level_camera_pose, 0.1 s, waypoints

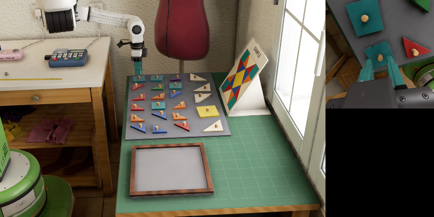R -143 857 1833, 0 100 0, -10 0 -99, 30. Base. Camera 1652, -1 51 86, 100 3 0
R464714708500600500490500401030 B500500500

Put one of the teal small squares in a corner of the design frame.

R464719708500600500490500401030
